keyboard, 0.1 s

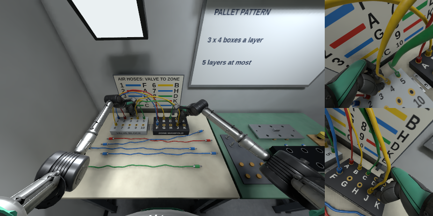R 115 516 486, -18 98 -2, -8 0 100, 8, tips 15 34 124, 24 55 126, 7 60 126, -10 41 63, -22 40 58. L -192 520 546, 18 98 -3, -12 -1 -99, 12, tips 15 -33 125, 25 -61 127, 6 -60 125, -10 -41 63, -21 -40 57. Base. Head 0 40. Camera 616, 0 65 76, 100 0 0

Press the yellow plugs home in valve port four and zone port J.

R> d5 r4 s6 l1 z11 ring 0 0 2 L> a3 r5 s10 j1 z6 index 0 1 1 ring 0 0 1
